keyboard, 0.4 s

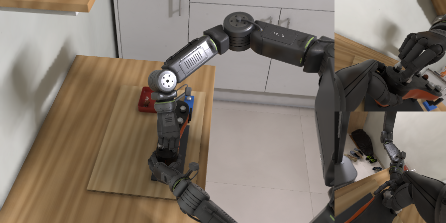R 15 967 885, 0 100 1, 19 1 -98, 8, tips 12 25 104, 13 54 105, 5 36 62, -8 34 55, -18 33 50. L -1 1011 883, 14 26 96, 99 0 -15, 59, tips 13 -5 104, 17 -77 105, 3 -76 105, -11 -75 102, -23 -73 92. Base. Camera 1118, 0 68 73, 100 0 0

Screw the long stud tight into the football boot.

R> f1 w1 e38 x8 thumb 2 16 -6 index 3 -15 -6 middle 0 1 -3 ring 0 0 -3 little 0 0 -2 L> x15
